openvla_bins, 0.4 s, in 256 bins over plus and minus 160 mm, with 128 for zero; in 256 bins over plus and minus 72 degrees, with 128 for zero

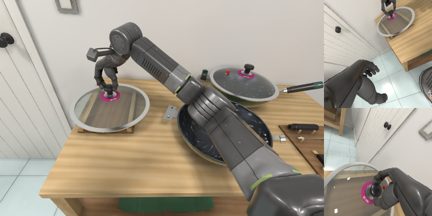R -203 -83 607, -7 77 64, -78 -43 44, 34, tips 7 22 124, 32 67 125, 14 74 125, -10 42 62, -22 41 56. L -404 111 230, -2 91 42, 18 41 -89, 67, tips 15 -6 124, 21 -88 126, 4 -87 125, -12 -88 122, -27 -87 110. Base. Head -30 33. Camera 460, 7 -77 -64

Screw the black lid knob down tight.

128 128 128 128 128 128 51 133 130 128 126 129 129 125 126 128 128 128 128 128 128 128 128 128 128 128 128 128 177 128 128 128 128 128 128 128 128 128 128 128 128 128 128 128 128 128 128 128 128
